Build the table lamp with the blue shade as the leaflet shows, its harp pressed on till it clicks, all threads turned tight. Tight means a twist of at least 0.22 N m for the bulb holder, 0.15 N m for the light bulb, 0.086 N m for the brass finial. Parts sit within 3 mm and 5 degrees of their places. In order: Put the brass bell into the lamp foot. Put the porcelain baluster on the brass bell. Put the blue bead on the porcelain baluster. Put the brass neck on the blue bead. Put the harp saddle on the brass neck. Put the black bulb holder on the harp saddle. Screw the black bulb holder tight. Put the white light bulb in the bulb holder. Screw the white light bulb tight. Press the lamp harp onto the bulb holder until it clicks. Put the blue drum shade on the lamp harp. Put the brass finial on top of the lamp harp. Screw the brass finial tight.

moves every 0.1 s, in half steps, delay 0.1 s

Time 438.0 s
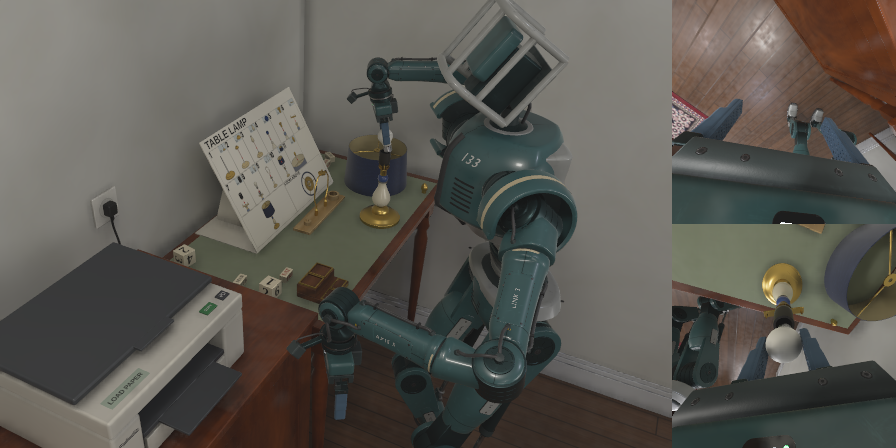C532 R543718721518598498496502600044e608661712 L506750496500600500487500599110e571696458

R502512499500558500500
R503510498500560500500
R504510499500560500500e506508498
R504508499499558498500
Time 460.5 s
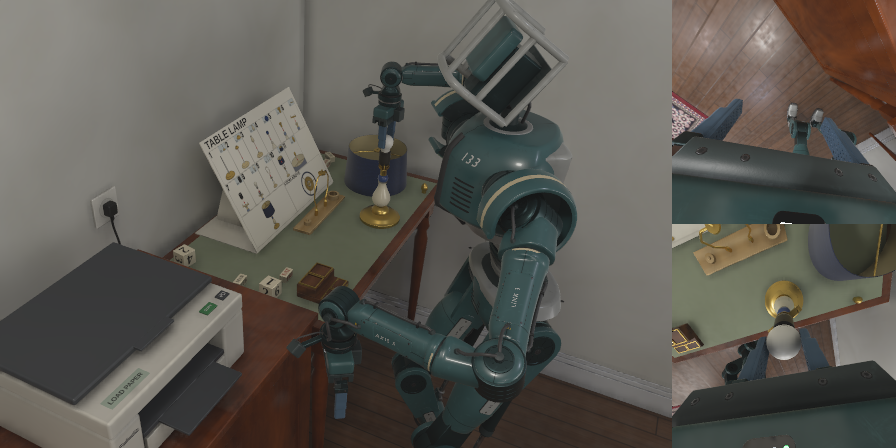C532 R544722721500600499561501579043e617663707 L506750496500600500487500599110e571696458

R500500500502620499500
R500500500502622499500
R500500500500622500500e500498500
R500500500500620500500
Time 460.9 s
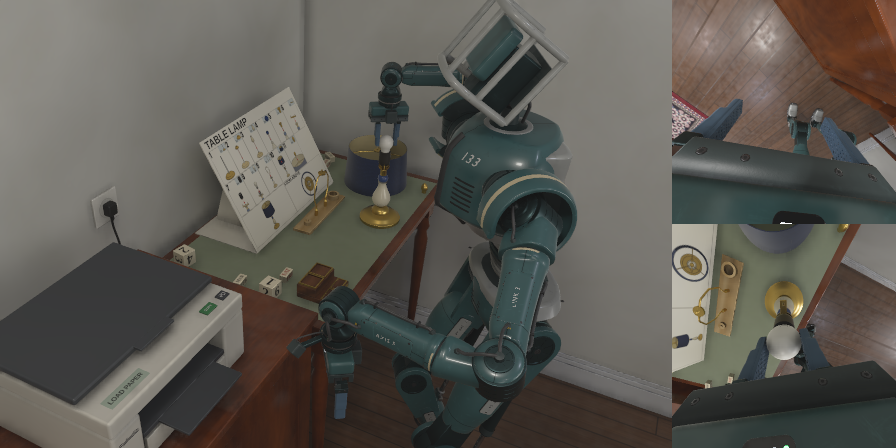C532 R544722721500600500600500504043e617662707 L506750496500600500487500599110e571696458

R500500500500622500500e500500500
R500500500500622500500
R500500500500614500500e498504501
R500498500500574500500
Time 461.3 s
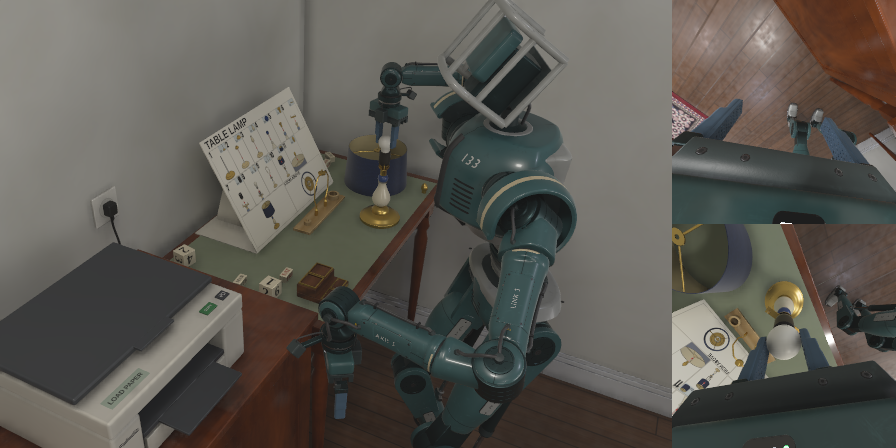C532 R544722721500600500567500426043e617662707 L506750496500600500487500599110e571696458

R501498502500532500500
hold
hold
hold
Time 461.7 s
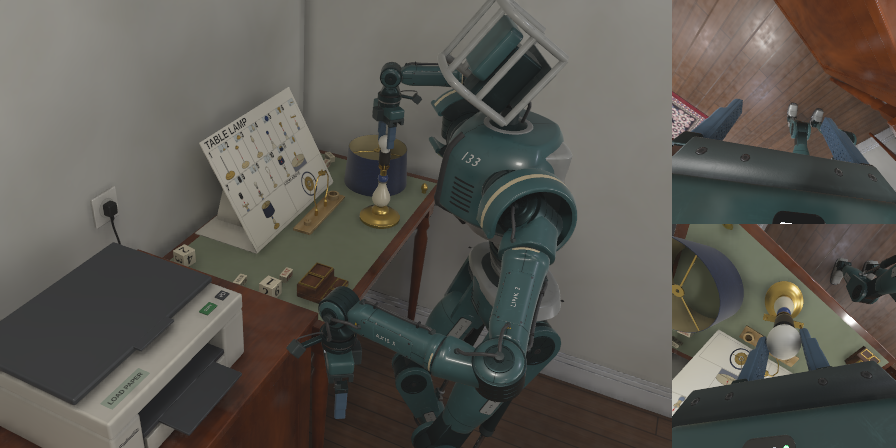C532 R544722721500600500541500409043e617663707 L506750496500600500487500599110e571696458

hold
R500500500500504500516
hold
R500500500500502500500
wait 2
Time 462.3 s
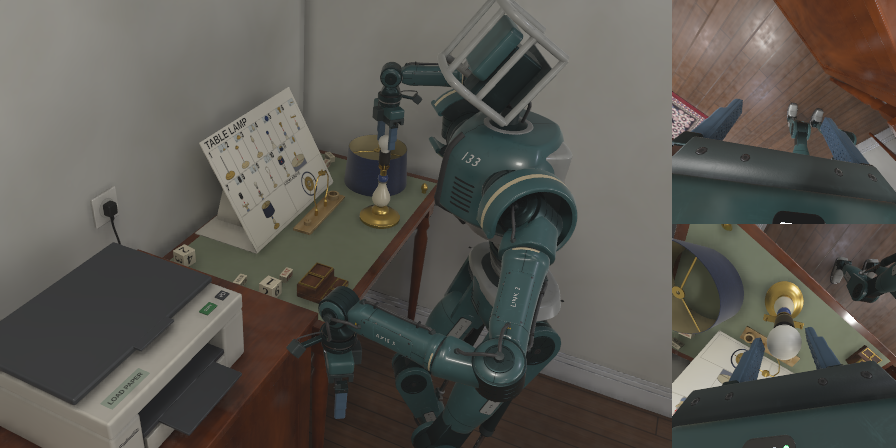C532 R544722722500600500540500408059e617663707 L506750496500600500487500599110e571696458

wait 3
R500484500
R500466500
R500442500500496500500
R494426499498486501463
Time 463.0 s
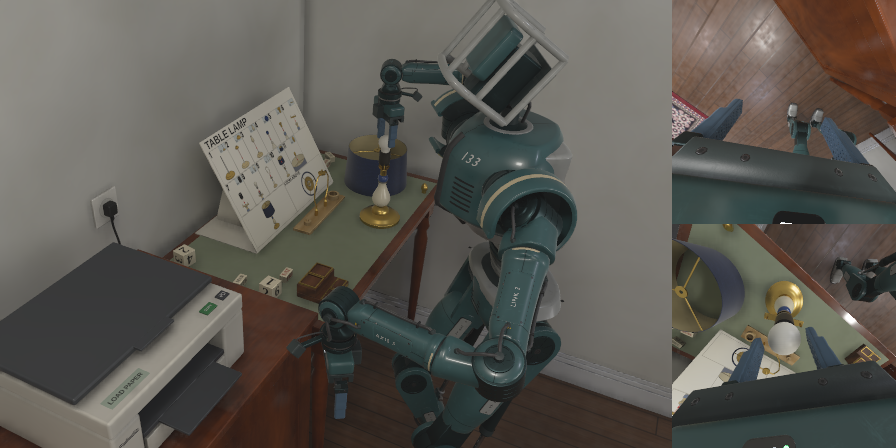C532 R544717722500600500540500408059e617661707 L506750496500600500487500599110e571696458

R466428505498462504500e471498514
R437446509496438505500e439510528
R411480514494424505500
R400512517492420506500
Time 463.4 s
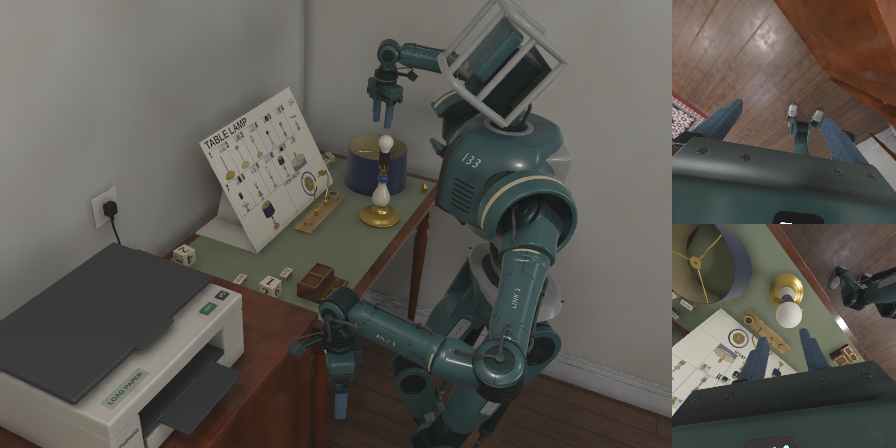C532 R535704723497600497567500426034e606662712 L506750496500600500487500599110e571696458

R399536515492420506500
R399546515492420506500
R404554514492420503500
R409560515491420502500
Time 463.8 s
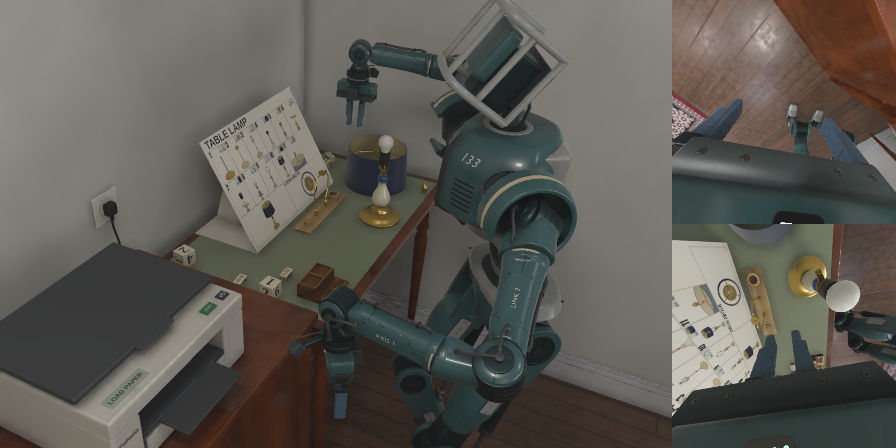C532 R517710726497599490595500468022e591663716 L506750496500600500487500599110e571696458

R417566512492420499500
R427570509492422499500
R446570505494430499500
R467566502494442499500
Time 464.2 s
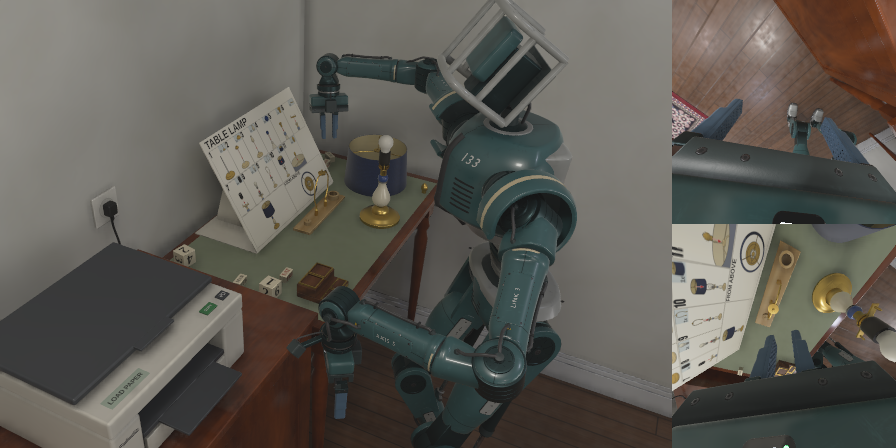C532 R499722729505598483597500525022e568665716 L506750496500600500487500599110e571696458

R486550498496458498500
R498536497499472498500
R502522499500486500500
R502514499
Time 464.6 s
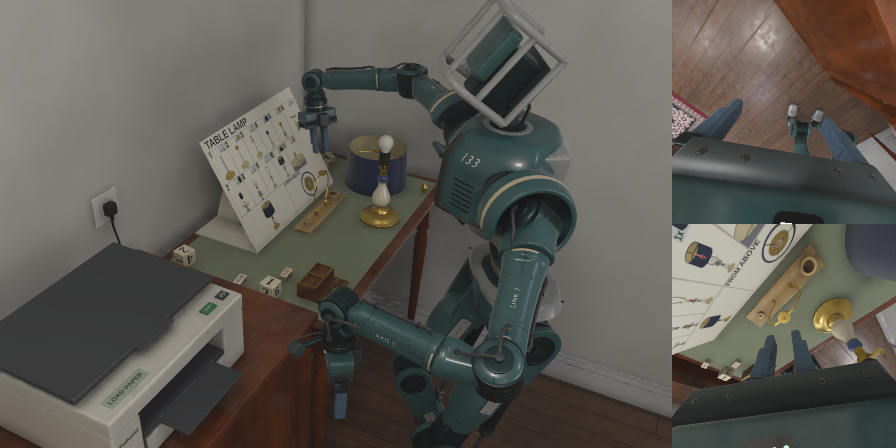C532 R495733729512598482584500555022e558668714 L506750496500600500487500599110e571696458

R502508499
R502506499
R500502500
hold
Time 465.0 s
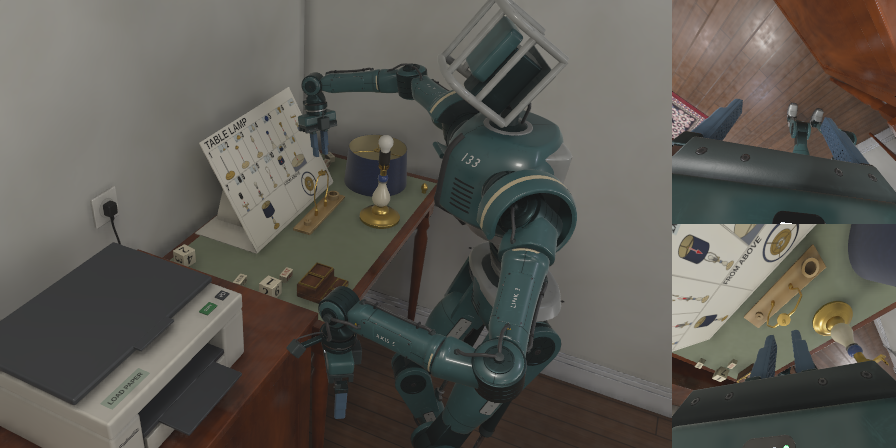C532 R495735728512598483582500557022e558669713 L506750496500600500487500599110e571696458

hold
R502512499
R504528499
R506548495500498500500
R507560492
